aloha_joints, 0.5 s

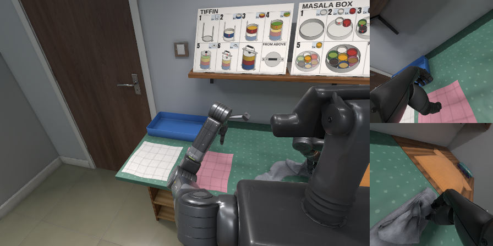R joints 93 38 -100 105 63 -109 145, 481 -245 811, 0 0 -100, 19 -98 -1, 0, tips 14 38 126, 21 52 126, 4 50 126, -12 47 122, -28 48 109. L joints 57 18 -25 108 23 -111 31, 550 159 932, 0 0 -100, -100 0 0, 60, tips 15 -9 124, 21 -84 126, 4 -84 125, -12 -85 122, -28 -87 109. Torso joints 215. Base. Camera -196 194 1509, 82 15 -55, 14 -99 -7
[0.998, 0.313, -0.441, 1.882, 0.408, -1.939, 0.539, 0.63, 0.015, -0.009, 0.124, 0.021, -0.084, 0.126, 0.004, -0.084, 0.125, -0.012, -0.085, 0.122, -0.028, -0.087, 0.109, 1.626, 0.671, -1.749, 1.829, 1.108, -1.909, 2.527, 0.00, 0.014, 0.038, 0.126, 0.021, 0.052, 0.126, 0.004, 0.050, 0.126, -0.012, 0.047, 0.122, -0.028, 0.048, 0.109, 0.215, 0.000, 0.000, 0.000]

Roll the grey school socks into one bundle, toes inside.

[0.993, 0.314, -0.442, 1.881, 0.406, -1.934, 0.539, 0.63, 0.015, -0.009, 0.124, 0.021, -0.085, 0.126, 0.004, -0.084, 0.126, -0.012, -0.085, 0.122, -0.028, -0.087, 0.109, 1.634, 0.666, -1.771, 1.824, 1.114, -1.893, 2.534, 0.00, 0.017, 0.067, 0.114, 0.019, 0.035, 0.119, 0.005, 0.042, 0.122, -0.012, 0.047, 0.122, -0.028, 0.048, 0.109, 0.217, 0.000, 0.000, 0.000]
